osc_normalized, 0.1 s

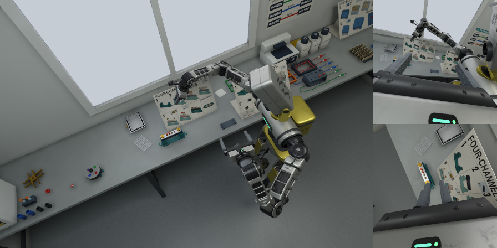R 532 -410 329, 50 -5 -86, -11 -99 0, 23. L 346 97 559, -5 -97 -25, -100 5 3, 110. Base. Camera 583 647 1629, -4 -55 -83, -95 29 -15

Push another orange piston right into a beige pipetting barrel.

[-0.001, -0.008, -0.001, 0.000, 0.000, 0.000, 0.58, 0.000, 0.000, 0.000, 0.000, 0.000, 0.000, -1.00, -0.038, 0.001, -0.067]
